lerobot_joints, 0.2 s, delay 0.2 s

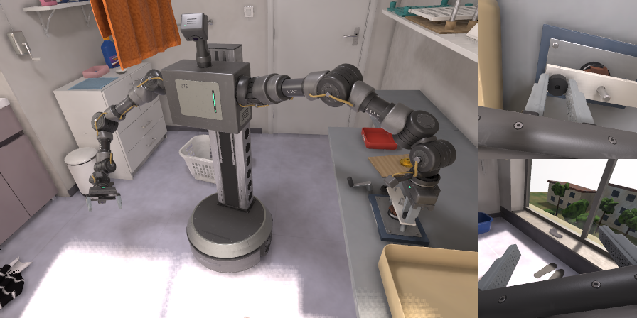R joints 35 56 -86 80 30 35 -142, 538 -303 707, 60 80 -7, 74 -53 41, 110. L joints -52 126 -46 50 26 60 -120, 372 829 903, 0 0 -100, -98 -21 0, 25. Torso joints 631. Base. Camera 1077 645 1514, -74 -37 -56, -41 91 -7
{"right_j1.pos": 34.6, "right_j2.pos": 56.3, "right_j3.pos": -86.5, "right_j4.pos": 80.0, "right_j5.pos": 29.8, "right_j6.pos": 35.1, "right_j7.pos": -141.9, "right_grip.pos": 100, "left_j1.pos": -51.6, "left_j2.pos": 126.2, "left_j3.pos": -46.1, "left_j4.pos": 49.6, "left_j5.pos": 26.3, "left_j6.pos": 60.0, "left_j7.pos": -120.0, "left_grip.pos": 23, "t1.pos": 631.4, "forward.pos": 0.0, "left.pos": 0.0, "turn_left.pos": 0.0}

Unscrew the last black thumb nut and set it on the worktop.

{"right_j1.pos": 34.6, "right_j2.pos": 56.4, "right_j3.pos": -86.5, "right_j4.pos": 80.0, "right_j5.pos": 29.8, "right_j6.pos": 35.0, "right_j7.pos": -141.9, "right_grip.pos": 100, "left_j1.pos": -47.6, "left_j2.pos": 125.9, "left_j3.pos": -38.3, "left_j4.pos": 53.0, "left_j5.pos": 3.8, "left_j6.pos": 60.1, "left_j7.pos": -84.1, "left_grip.pos": 0, "t1.pos": 631.3, "forward.pos": 0.0, "left.pos": 0.0, "turn_left.pos": 0.0}
